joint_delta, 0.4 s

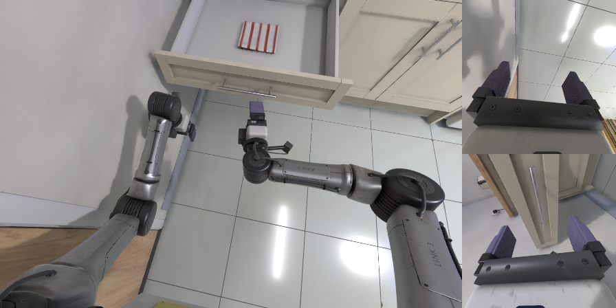R joints 62 22 -97 107 -20 -78 8, 550 5 677, 96 17 -21, -21 0 -98, 94. L joints 21 9 -5 94 11 -115 6, 511 265 549, 0 0 -100, 0 -100 0, 94. Torso joints 89. Base. Camera 215 11 1213, 36 7 -93, 19 -98 0

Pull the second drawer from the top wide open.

R496502499513496489497500 B500500500
